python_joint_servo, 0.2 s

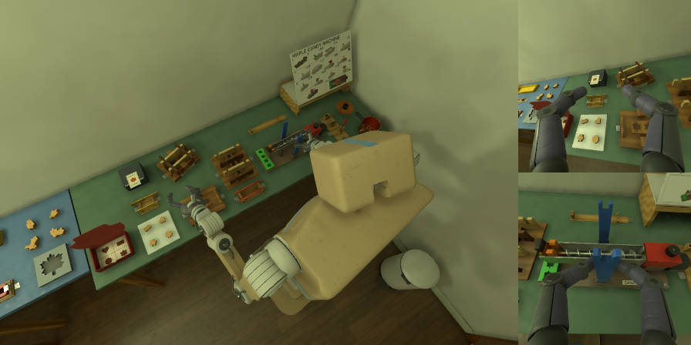R joints -8 17 -20 114 27 -56 99, 441 -309 178, 75 -13 -64, -16 -99 1, 23, tips 0 -19 145, 0 20 146. L joints -2 10 4 132 -4 -62 86, 481 339 363, 92 10 -37, -1 -96 -28, 51, tips 0 34 145, 0 -33 146. Torso joints 746. Base. Camera -12 334 1303, 35 -28 -89, -62 -78 1
right.servo_j([-0.132, 0.301, -0.353, 1.984, 0.464, -0.970, 1.723])
right.gripper.move(0.023)
right.move_thumb(0.000, -0.019, 0.145)
right.move_index(0.000, 0.020, 0.146)
left.servo_j([-0.035, 0.168, 0.077, 2.307, -0.070, -1.088, 1.499])
left.gripper.move(0.051)
left.move_thumb(0.000, 0.034, 0.145)
left.move_index(0.000, -0.033, 0.146)
torso.move(0.746)
base.move(0.000, 0.000, 0.000)

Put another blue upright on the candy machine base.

right.servo_j([-0.130, 0.299, -0.351, 1.976, 0.455, -0.965, 1.729])
right.gripper.move(0.008)
right.move_thumb(0.000, 0.012, 0.129)
right.move_index(0.000, -0.023, 0.120)
left.move_index(0.000, -0.034, 0.146)
